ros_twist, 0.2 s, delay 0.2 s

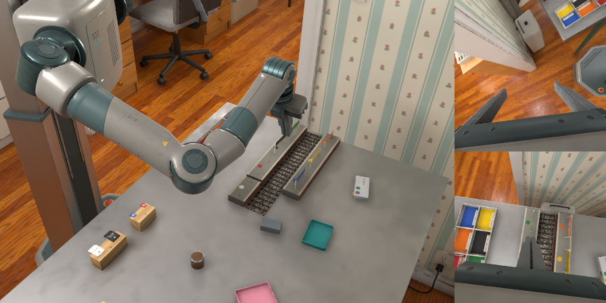R 653 13 66, 13 34 -93, 93 -38 0, 2. L 361 486 236, 38 2 -92, -62 -74 -27, 128. Base. Camera 670 -1129 900, -13 77 -63, 99 17 0

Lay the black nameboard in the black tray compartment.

right_twist: {linear: {x: -0.042, y: 0.020, z: 0.085}, angular: {x: 0.13, y: 0.25, z: -0.07}}
right_gripper: {position: 0.003}
left_twist: {linear: {x: 0.000, y: 0.000, z: 0.000}, angular: {x: 0.00, y: 0.00, z: 0.00}}
left_gripper: {position: 0.128}
cmd_vel: {linear: {x: 0.000, y: 0.000}, angular: {z: 0.00}}
